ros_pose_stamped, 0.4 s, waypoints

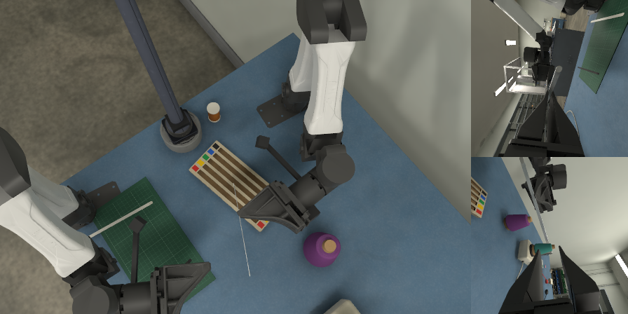R 328 -94 1047, 40 92 0, 0 1 100, 34. L 274 19 1032, 14 -99 -4, 7 5 -100, 6. Camera 378 -57 1772, -27 15 -95, 49 87 0
right_pose: {position: {x: 0.3284, y: -0.0943, z: 1.0465}, orientation: {x: 0.143, y: 0.694, z: 0.691, w: 0.147}}
right_gripper: {position: 0.0337}
left_pose: {position: {x: 0.2743, y: 0.0192, z: 1.0318}, orientation: {x: -0.021, y: 0.722, z: -0.688, w: 0.073}}
left_gripper: {position: 0.0057}

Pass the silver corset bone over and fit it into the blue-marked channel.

right_pose: {position: {x: 0.3128, y: -0.1313, z: 1.0528}, orientation: {x: 0.144, y: 0.694, z: 0.690, w: 0.145}}
left_pose: {position: {x: 0.2739, y: 0.0322, z: 1.0195}, orientation: {x: 0.076, y: 0.762, z: -0.624, w: 0.154}}
left_gripper: {position: 0.0000}
